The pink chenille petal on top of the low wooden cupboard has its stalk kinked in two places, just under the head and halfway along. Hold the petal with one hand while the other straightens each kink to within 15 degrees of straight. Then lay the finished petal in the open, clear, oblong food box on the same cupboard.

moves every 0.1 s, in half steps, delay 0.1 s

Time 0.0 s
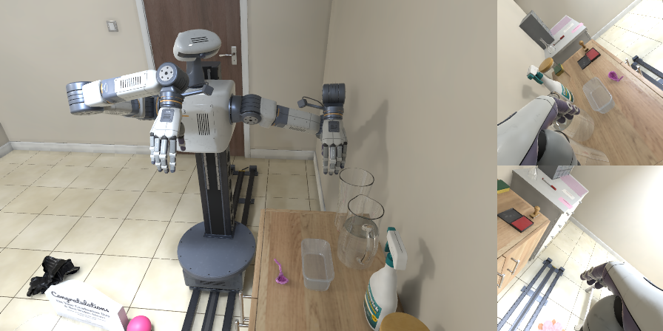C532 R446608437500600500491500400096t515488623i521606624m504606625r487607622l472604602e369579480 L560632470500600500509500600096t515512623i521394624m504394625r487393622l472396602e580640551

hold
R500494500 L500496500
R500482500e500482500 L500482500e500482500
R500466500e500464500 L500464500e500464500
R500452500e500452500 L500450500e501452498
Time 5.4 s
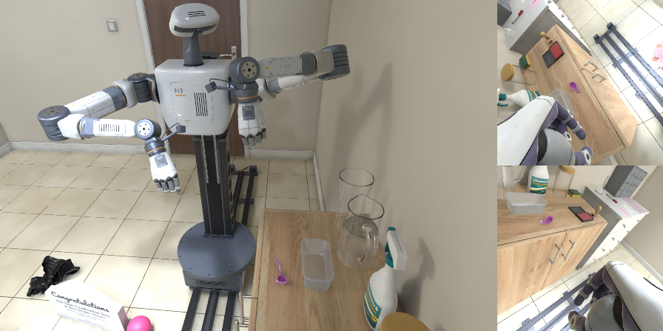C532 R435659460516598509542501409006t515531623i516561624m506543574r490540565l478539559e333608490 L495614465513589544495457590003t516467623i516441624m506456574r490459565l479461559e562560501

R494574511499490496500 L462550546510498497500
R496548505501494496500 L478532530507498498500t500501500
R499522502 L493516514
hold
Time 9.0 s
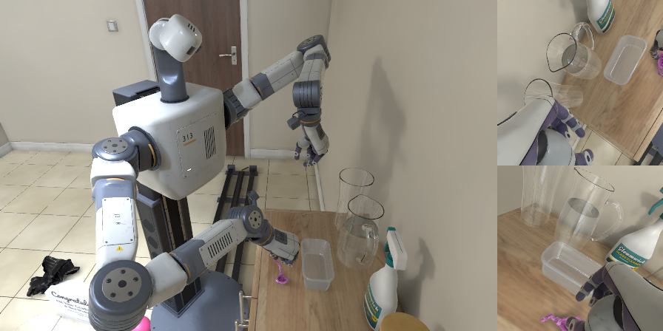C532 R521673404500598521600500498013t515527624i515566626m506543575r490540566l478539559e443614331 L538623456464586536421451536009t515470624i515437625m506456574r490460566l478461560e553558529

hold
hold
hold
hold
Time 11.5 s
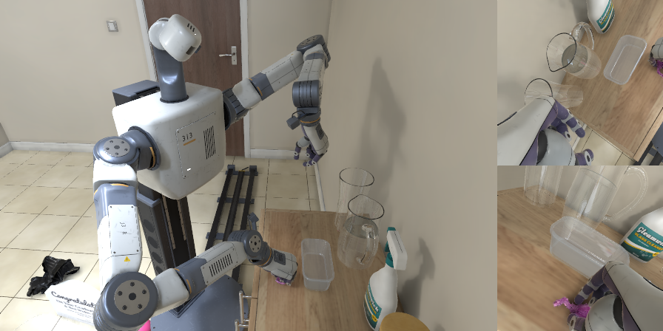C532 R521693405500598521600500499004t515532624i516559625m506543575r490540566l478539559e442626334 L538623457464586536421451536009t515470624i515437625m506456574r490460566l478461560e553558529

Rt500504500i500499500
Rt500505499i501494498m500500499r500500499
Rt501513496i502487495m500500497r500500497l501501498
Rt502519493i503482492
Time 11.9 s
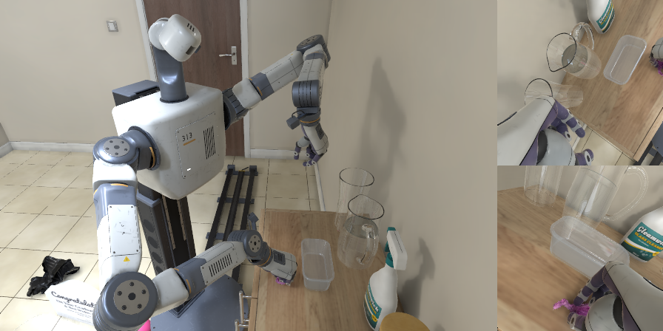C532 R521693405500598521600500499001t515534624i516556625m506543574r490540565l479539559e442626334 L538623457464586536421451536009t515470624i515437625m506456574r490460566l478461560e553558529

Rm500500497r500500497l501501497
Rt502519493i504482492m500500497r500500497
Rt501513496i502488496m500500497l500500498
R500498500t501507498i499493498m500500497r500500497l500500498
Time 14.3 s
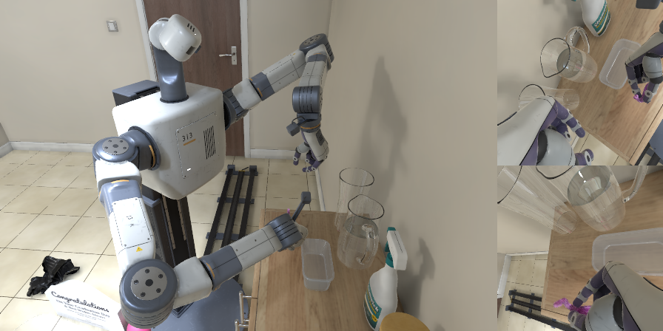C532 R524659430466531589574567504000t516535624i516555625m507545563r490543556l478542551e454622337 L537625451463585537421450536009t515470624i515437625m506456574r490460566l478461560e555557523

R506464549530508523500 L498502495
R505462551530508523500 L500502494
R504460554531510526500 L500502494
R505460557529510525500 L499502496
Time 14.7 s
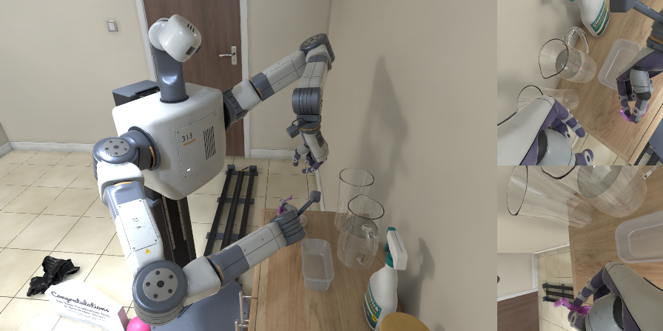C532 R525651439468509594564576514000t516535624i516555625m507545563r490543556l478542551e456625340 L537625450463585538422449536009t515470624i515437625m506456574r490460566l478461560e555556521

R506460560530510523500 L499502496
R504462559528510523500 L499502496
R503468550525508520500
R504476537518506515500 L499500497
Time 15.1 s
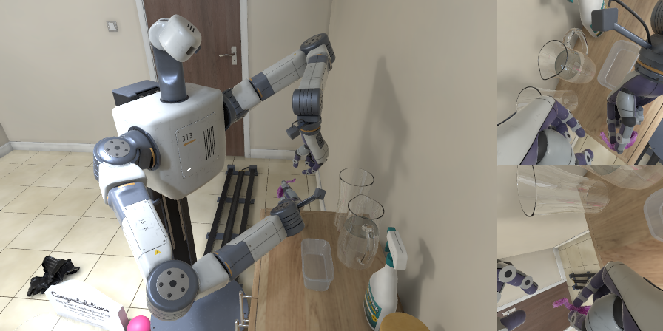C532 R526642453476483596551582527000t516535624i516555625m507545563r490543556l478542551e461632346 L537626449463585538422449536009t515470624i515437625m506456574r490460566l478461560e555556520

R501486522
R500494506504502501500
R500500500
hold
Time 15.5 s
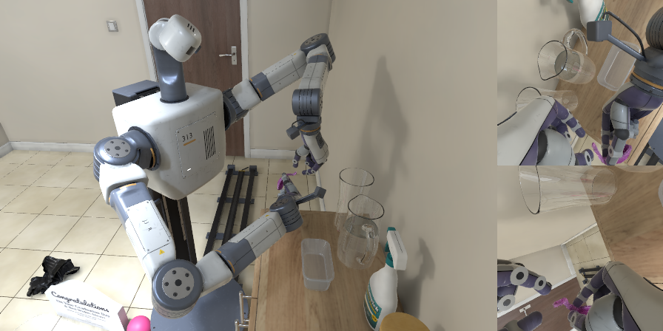C532 R526640455478478595548582530000t516535624i516555625m507545563r490543556l478542551e461633347 L537626449463585538422449536009t515470624i515437625m506456574r490460566l478461560e555556520

hold
L492516505498504499500
L483528511499506497500
L483530513499506497500
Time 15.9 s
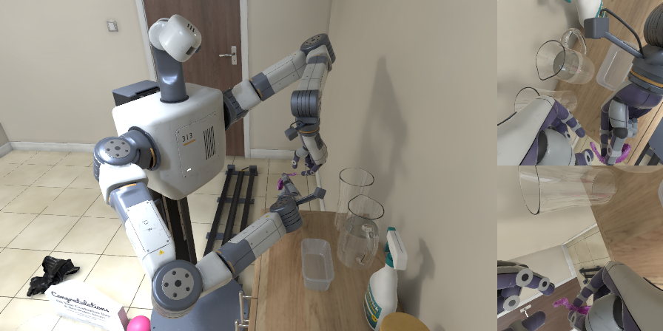C532 R526640455478478595549582530000t516535624i516555625m507545563r490543556l478542551e461633347 L535628450464585538422450538009t515470624i515437625m506456574r490460566l478461560e555556520

L488522509
L494512504
L499504502
hold
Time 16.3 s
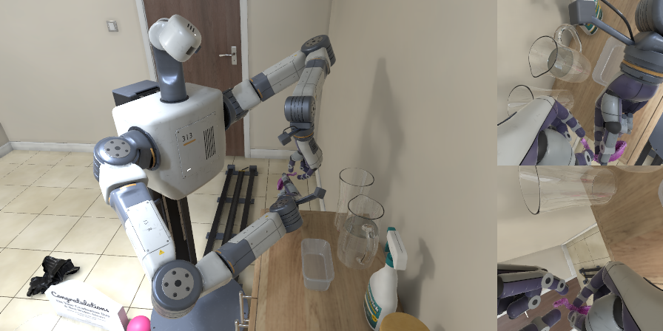C532 R526640455478478595549582530000t516535624i516555625m507545563r490543556l478542551e461633347 L533632451465586538422451539009t515470624i515437625m506456574r490460566l478461560e556557520

hold
Lt500495500i500504500
hold
Li500505500
Lt500496500i501505500
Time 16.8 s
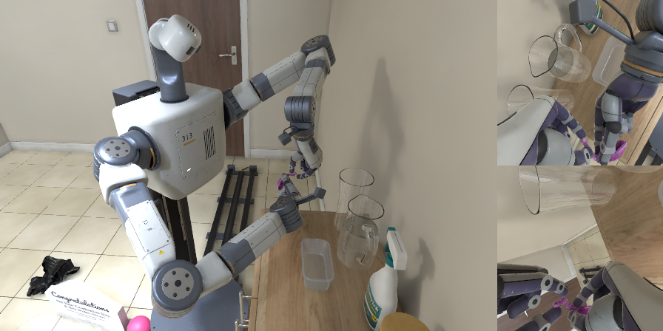C532 R526640455478478595549582530000t516535624i516555625m507545563r490543556l478542551e461633347 L534632451465586538422451539003t515466624i516440625m506456574r490460566l478461560e556557520

Li501505500
Lt500497500i501505500
Lt500496500i500505500
Lt500498499i500502499
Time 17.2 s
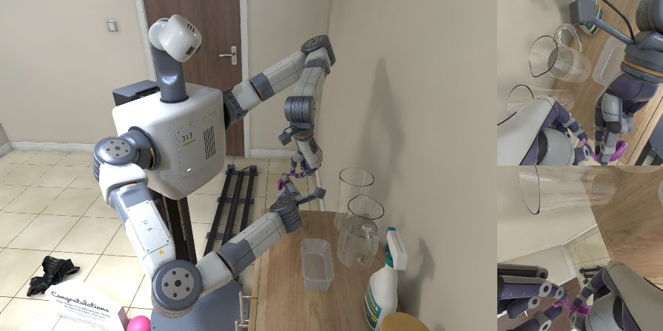C532 R526640455478478595549582530000t516535624i516555625m507545563r490543556l478542551e461633347 L534632451465586538422451539000t515464624i516445626m506456574r490460566l478461560e556557520

Lt501494498i501506497m500500498r500500499l501500498
Lt501490496i502510495m500500497r500500497
L500500500500498500500t501489496i502510496m500500497l501500497
L502500501499490502500m500500497r500500497e504508506
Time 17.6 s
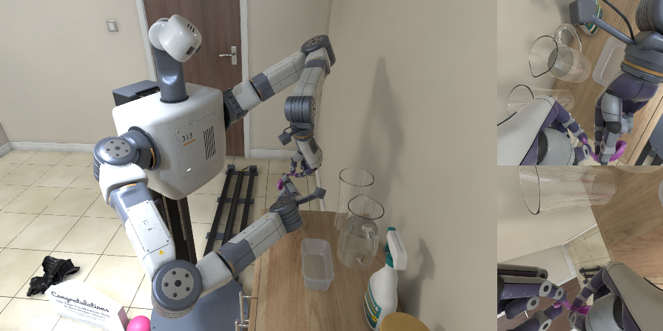C532 R526640455478478595549582530000t516535624i516555625m507545563r490543556l478542551e461633347 L534632451465586538422451539000t515462624i516446625m506456572r490460564l479461558e556557520

L505500504500482506500t501494498i501506498m500500497r500500497l501500497
L508498507498472510500t501497499i500504499m500500497r500500497
L511498510497466514500m500500497l500499498e492502527
L511498510495464515500m500500497r499499498e488498532
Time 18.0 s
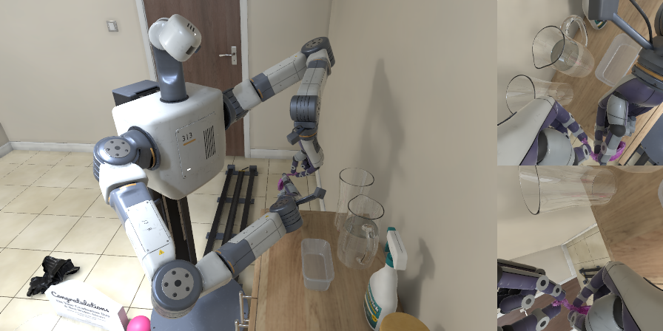C532 R527640455478478595549582530000t516535624i516555625m507545563r490543556l478542551e461633347 L534631452456584532420447528000t515463624i516445625m507456568r491460561l480461555e556559522

L509498510495466515500m500500499
L509498512495466515500
L509500512492466516500
L508500513491466518500
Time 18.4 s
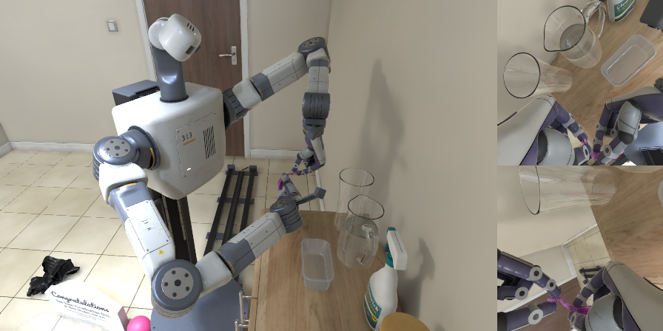C532 R526640455479478595549582530000t516535624i516555625m507545563r490543556l478542551e461633347 L536631454439578512422438508000t515463624i516446625m507456567r490459559l479460554e554562532

R499500502 L507500515491466518500t501495499r500499500
L505500515489468517500t501494498i501506498m500500499
L505500515488468517500t501492498i501507498r500499499l500499499
L505502515487468519500t501491497i501508497m500499498r500499498l500499498
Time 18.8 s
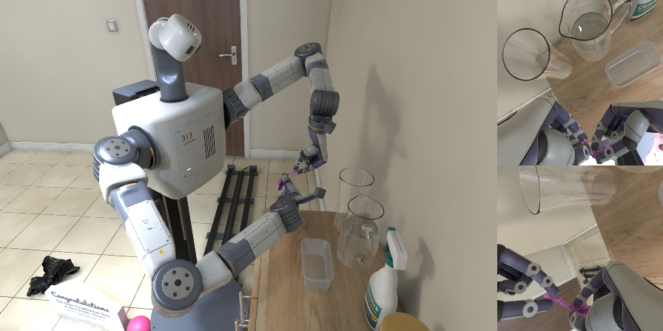C532 R526640455479478595549582530000t516535624i516554625m507545563r490543556l478542551e461633347 L536631456430571494429429497000t515463624i516446625m507456566r490459559l479460554e552566540

L503502516484470520500t502491497i502509497m500499498r500499498
L503502516484470520500t502490497i502510496m500499498r500499498l500499498
L503502516482470519500m500500498
L501504515482472519500t501489497r500499499
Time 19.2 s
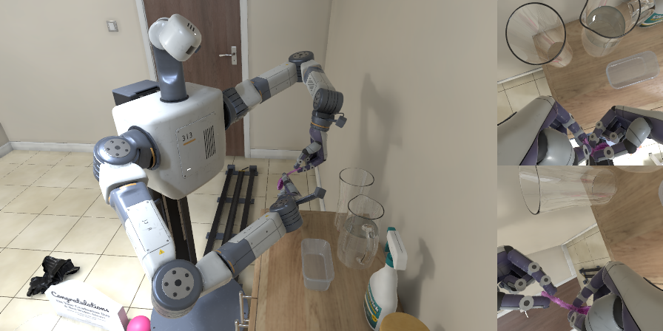C532 R526640455479478595549582530000t516535624i516554625m507545563r490543556l478542551e461633347 L537631458425559471441420491000t515462624i517447625m507455564r490458557l478458551e547575551

Rt500509498i501491497 L499504515481472519500
Rt500511497i502489496 L499506515481472519500
Rt500508498i501493497 L499506515479474518500
Rt500507498i501494497 L496506516476474519500
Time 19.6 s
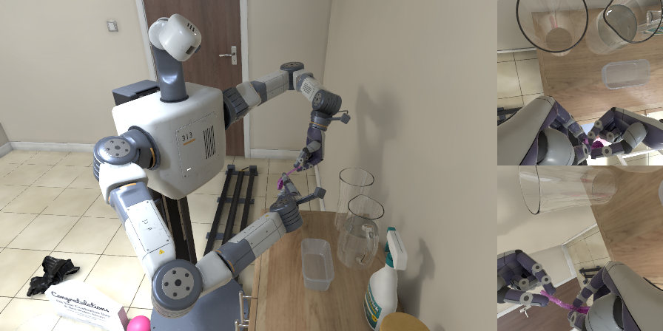C532 R526640455478478595549582530000t516535624i516554625m507545563r490543556l478542551e461633347 L537632460426541446456411493000t515462624i517446625m507455563r490457556l478458551e537591565

L496506516476476519500
L496506511479480516500
L497504508483484511500t503490496
L499502504
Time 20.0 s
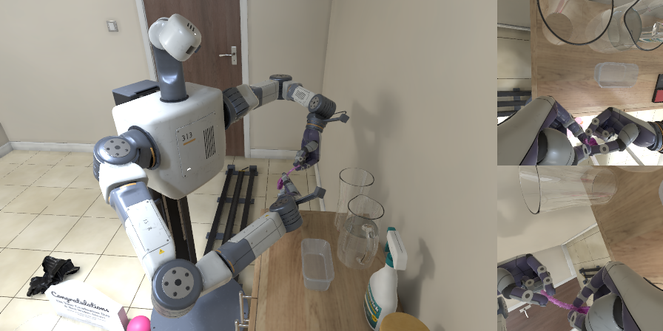C532 R526640455478478595549582530000t516535624i516554624m507545563r490543556l478542551e461633348 L536632462431525432466406500000t514462624i517446625m507455563r490457556l478458551e529601571

L499502502497496503500
Rt500509497i501492497 L500500500
Rt500507498i501494498 L500500500500500500500
hold
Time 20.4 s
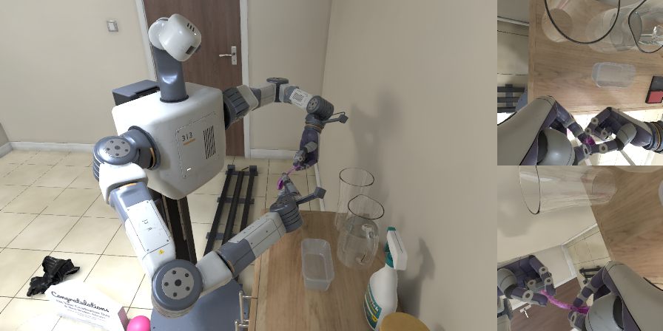C532 R526640455478478595549582530000t516536624i516554625m507545563r490543556l478542551e461633348 L536632462433522429468405502000t515462624i517446625m507455563r490457556l478458551e525605573

Lt501495498i500505498
Ri501493498 Lt499500500i500500501
Lt500502500i500498500
Lt500504500i500496499
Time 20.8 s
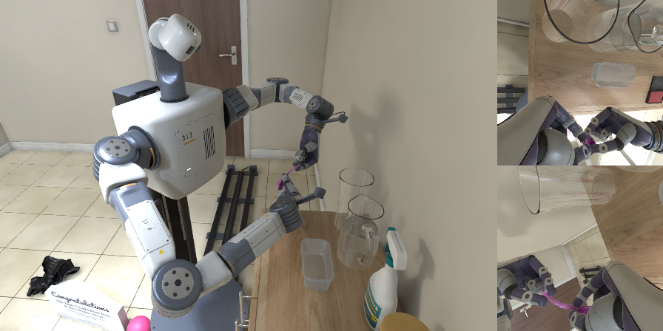C532 R526640455478478595549582530000t515536624i516555625m507545563r490543556l478542551e461633348 L536632462433522429467405502000t514464624i516445626m507455563r490457556l478458551e525605573

Lt501507500i499491499m500500502r500501502l500501501
Lm500503504r500502504l501502505
Lm500501506r500501503l500501503
Lm500500504r500501507l501502503
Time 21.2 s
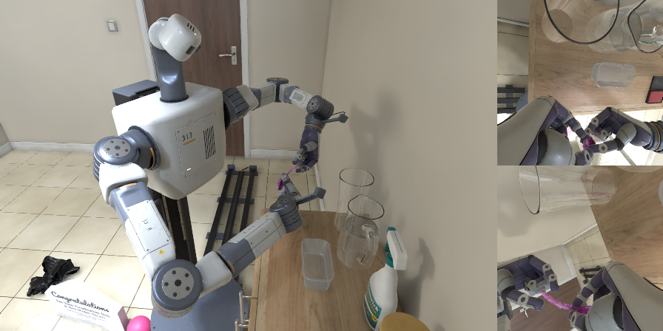C532 R526640455478478595549582530000t515536624i516555625m507545563r490543556l478542551e461633348 L536632462433522429468405502007t515470624i516437625m507457566r490459559l478460554e525605573

L506498506m500500503r500501505l501502503
L519494519m500500502r500501505
L531490532m500500502
L539488540m500500502l500500501
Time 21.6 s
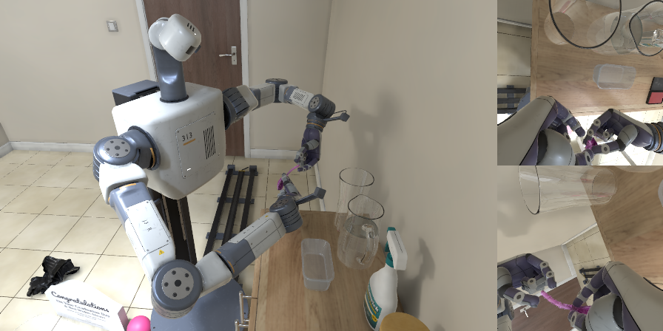C532 R526640455478478595549582530000t515536624i516555625m507545563r490543556l478542551e461633347 L539631466433522429468405502009t515471624i516436625m507457570r490460566l479462557e524607574

R502502494494500498500 L533486537501500498500m500500502l500500501
R507508481484498496500 L521486529504496495500m499500502
R513516469474498495500 L512484521507494492500m499500502l500499501
R515520463469500493500 L508480520510492491500
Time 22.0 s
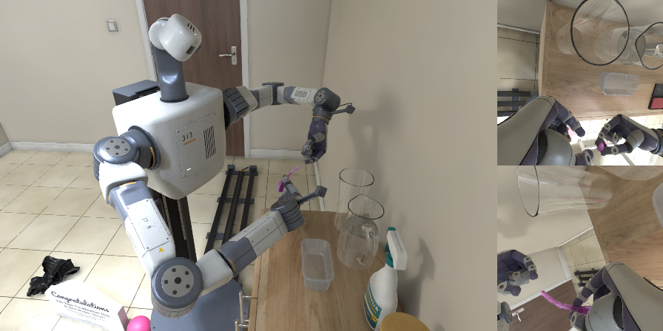C532 R528642452477488597550584523000t515536624i516555625m507545563r490543556l478542551e462628346 L545628472436525428465406499009t515471624i516436625m506457573r490460566l479462559e521610575

R517520459465500492500e514436479 L509478522510492489500m500499502l500499501
R517522457463500491500 L511478523510490489500m500499501l500500501
R517522459463500491500t501508498i501492497 L511480523510490491500
R517522459463500491500t501507498i501493497 L510480525510492491500
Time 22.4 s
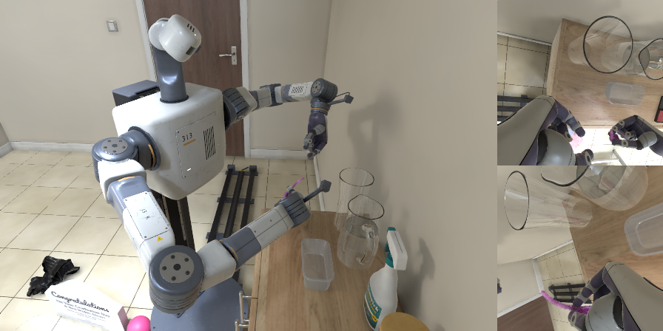C532 R531647444478514596555583501000t515536624i516555625m507545563r490543556l478542551e465616342 L547624477443535426458410489009t515471624i516436625m506456574r490460566l479461560e519612575

R517520459462498493500i501492497 L508480524510492489500
R516520461462498493500i501493498 L509478522510490489500
R516522461463500491500 L511478523510490489500
R515522463463500491500t501509497i501491497 L511478523510492489500
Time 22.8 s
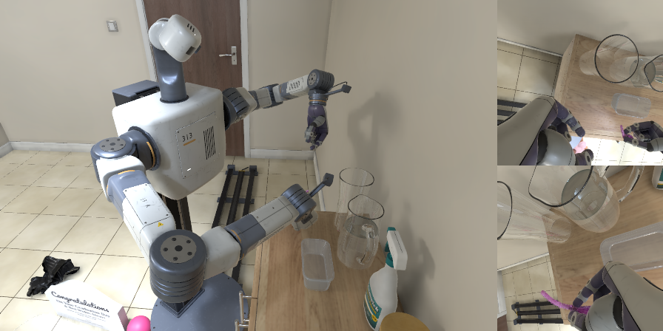C532 R534652436478537590559579483000t515536624i516555625m507545562r490543556l478542551e467608342 L549621481450544425453414481009t515471624i516436625m506456574r490460566l479461560e519613575

R516522461463500491500t501507498i501493497 L509478522510492489500
R516522461463500491500t501509497i501491496 L509480522510492489500
R516524461462500493500t501506498i501493497 L508480524510490489500
R515524463462498493500t501507497 L510480525510490489500
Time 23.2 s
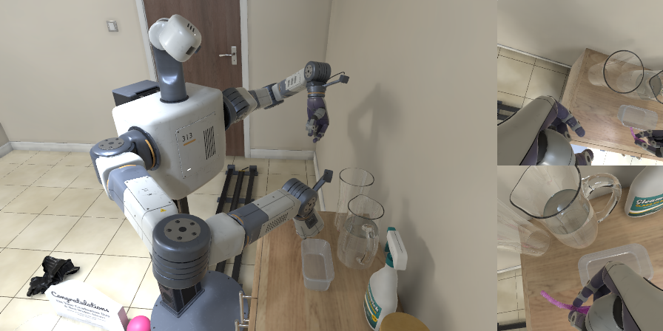C532 R537658427481560578564567463000t515536624i516554625m507545563r490543556l478542551e469599342 L551617486459553426448420471009t515471624i516436625m506456574r490460566l479461560e519613575

R517524464463498491500t501508498 L508482520507492492500
R517524466463500491500t501507498i501494498e522460521 L506488513505496493500
R515524463463500491500e523462523 L504494506503498497500
R515524463463500491500t501508498i501493498e522470523
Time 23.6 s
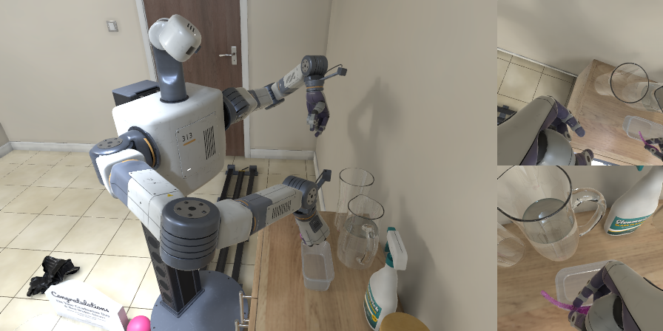C532 R541663419485579559568552448000t515536624i516555625m507545563r490543556l478542551e473592346 L553614490466559427445424465009t515471624i516436625m506456574r490460566l479461560e519613575

R515524463463500491500t501507498
R515524463463500491500 L500500500
R514522467467500492500t501506498
R511518476472500494500t501507498i501492497
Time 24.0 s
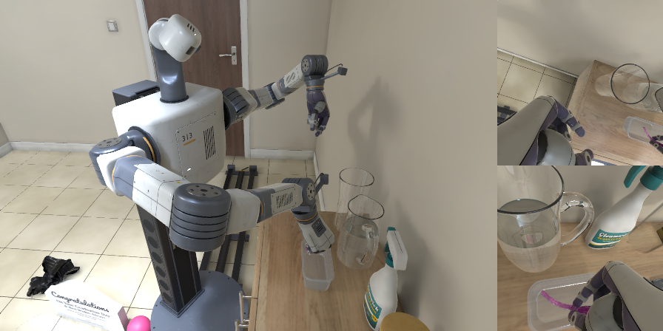C532 R545669409491593534571530436000t515536624i516555625m507545563r490543556l478542551e479586352 L553613490466559427445424465009t515471624i516436625m506456574r490460566l479461560e520612575

R507512486482500496500i501493497
R503506492t501507498
R501500498498500499500
Ri501494498
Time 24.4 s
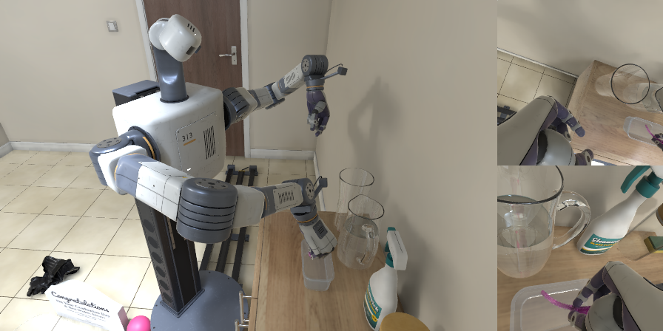C532 R546671407492596527571524434000t515536624i516554625m507545563r490543556l478542551e480586353 L553613490466559427445424465009t515471624i516436625m506456574r490460566l479461560e520612575

hold
hold
hold
R500514500503500497500
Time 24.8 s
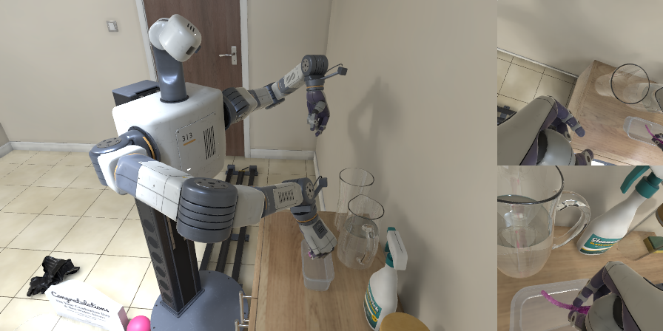C532 R546671407492596527571524434000t515536624i516555625m507545563r490543556l478542551e480585354 L553613490466559427445424465009t515471624i516436625m506456574r490460566l479461560e520612575

R501526503506502496500
R499536502506502494500
R500536500505502493500
R498544499
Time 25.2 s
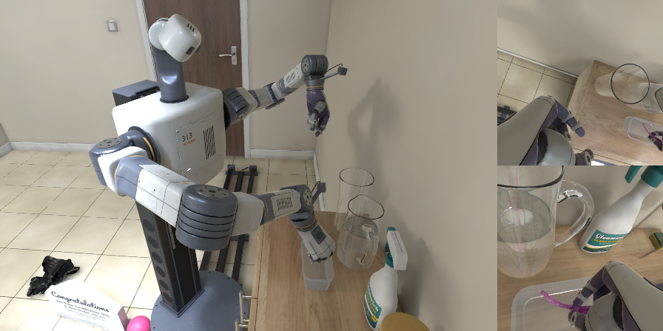C532 R546676408496595530572524434000t515536624i516555625m507545563r490543556l478542551e480589353 L553613490466559427445424465009t515471624i516436625m506456574r490460566l479461560e520612575

R501548498
R500552500
R500548500e498544499 L500500500
R500540500e496544499
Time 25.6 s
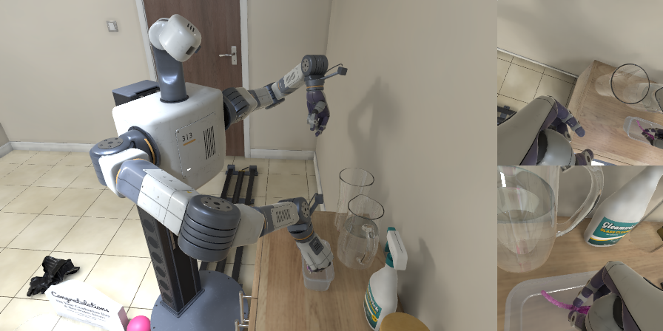C532 R546686408497595530572523434000t515536624i516555625m507545563r490543556l478542551e481596353 L553613490466559427445424465009t515471624i516436625m506456574r490460566l479461560e520612575

R500530500e494540498
R500516500
hold
Rt502510497i502490497
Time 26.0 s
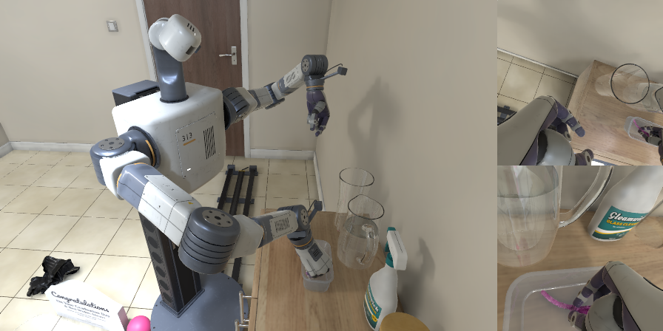C532 R546691408497595530572523434000t515536624i516555625m507545563r490543556l478542551e480603353 L553613490466559427445424465009t515471624i516436625m506456574r490460566l479461560e520612575

Rt502512497i502489496
Rt501507498i501493497
R500500500502500501500t500503499i500496499
Rt500500499i500501500
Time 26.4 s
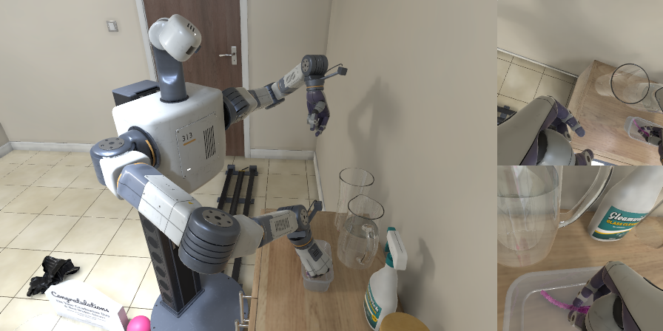C532 R546691408497595531572524434000t516536624i516555625m507545563r490543556l478542551e480603353 L553613490466559427445424465009t515471624i516436625m506456574r490460566l479461560e520612575

Rt500498500i500502500
Rt500496500i500504500
Rt500492500i499509500m500500502r500499502l500499501
Ri499509500m500497504r500499504l501498505
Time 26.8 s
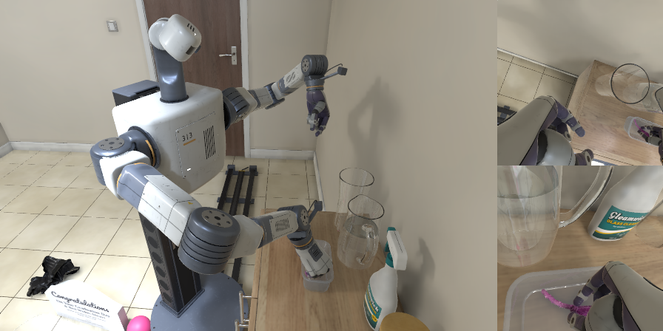C532 R546691408497595531572524434004t515532624i516558625m507545563r490542556l478542551e480603353 L553613490466559427445424465009t515471624i516436625m506456574r490460566l479461560e520612575

Rt500497500i499506500m500499507
Rm500500504r500499506l501498507
R501500498i499502501m500500503l500499506
Ri499502501m500500502r500499504l501499505
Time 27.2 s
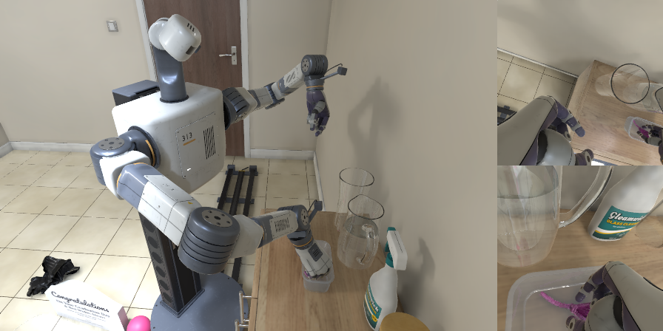C532 R546691408497595531572524434011t515528624i515565625m507543569r490541563l479539558e480603353 L553613490466559427445424465009t515471624i516436625m506456574r490460566l479461560e520612575

R501494498r500500502l500500504
R500484500i499502500m500500502
R500462500i500501500m500500502r500500501l500500501
R500434500i500499500m500500502l501500499
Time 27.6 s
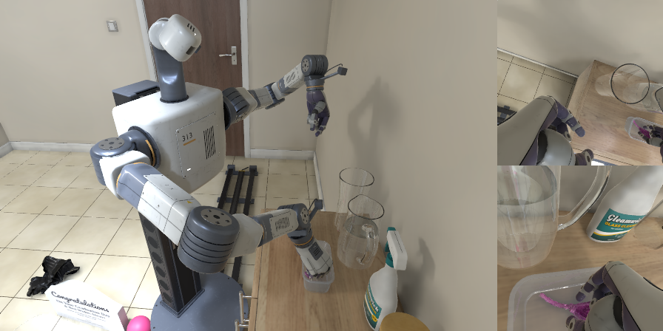C532 R546688408497595531572524434012t516528624i515567626m507543571r490540566l478539562e479601352 L553614490466559427445424465009t515471624i516436625m506456574r490460566l479461560e520612575

R500408500m499500502l501500498
R499392502m499500502
R500388500m500501502
R500394500500500500500l500500499
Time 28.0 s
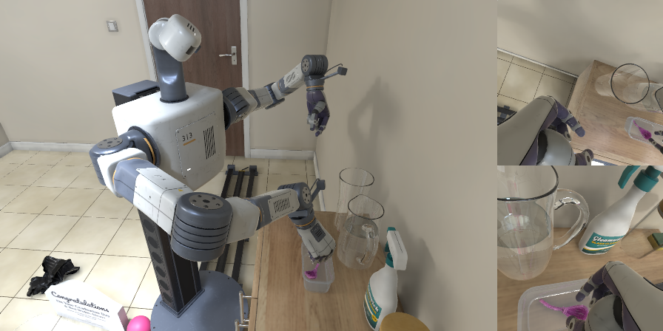C532 R546667408497595531572524434012t516528624i515566626m506543574r490540566l479539561e477589349 L553613490466559427445424465009t515471624i516436625m506456574r490460566l479461560e520612575

R502418501
R500458500
R500490500
hold
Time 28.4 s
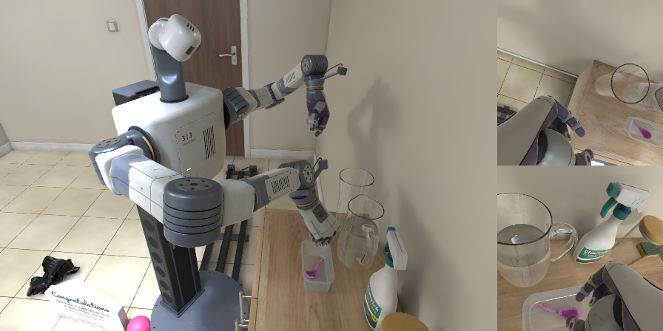C532 R546656408497595531572523434012t516528624i515566626m507544574r490540566l479539560e476583349 L553613490466559427445424465009t515471624i516436625m506456574r490460566l479461560e520612575

hold
hold
hold
hold
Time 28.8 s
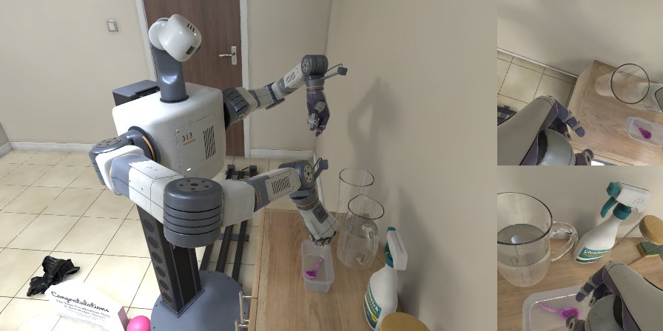C532 R546656408497595531572524434012t516528624i515566626m507544574r490540566l479539560e476583349 L553613490466559427445424465009t515471624i516436625m506456574r490460566l479461560e520612575

hold
hold
hold
hold
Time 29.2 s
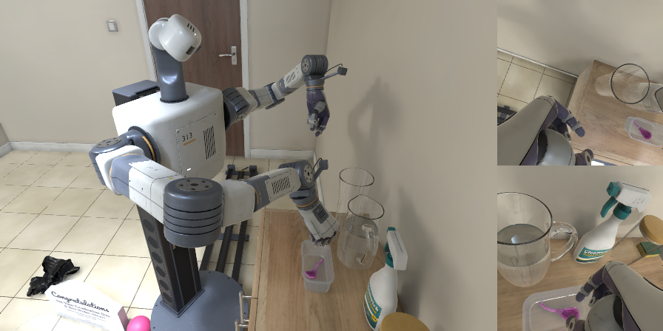C532 R546656408497595531572524434012t516528624i515566626m507544574r490540566l479539560e476583349 L553613490466559427445424465009t515471624i516436625m506456574r490460566l479461560e520612575

done
